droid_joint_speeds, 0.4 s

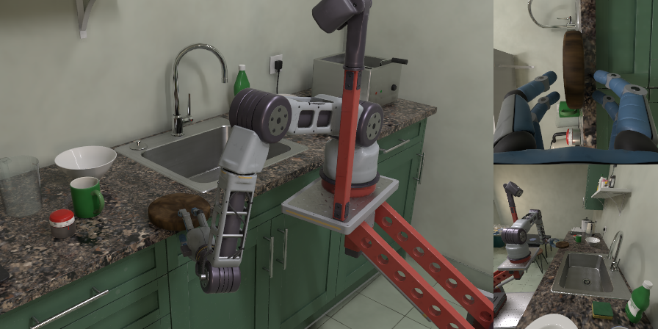R joints -84 69 97 -65 96 -13, 511 409 183, 85 -52 -1, 0 0 -100, 56, tips 19 -36 146, 18 36 146, -18 36 146, -18 -35 146. Torso joints 483. Camera -332 1301 900, 54 -74 -40, -81 -59 1

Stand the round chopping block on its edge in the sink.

[0.07, -0.02, 0.05, -0.06, -0.03, 0.03, 0.56, 0.000, 0.000, 0.000, 0.000, 0.000, 0.000, 0.000, 0.000, 0.000, 0.000, 0.000, 0.000, 0.000]
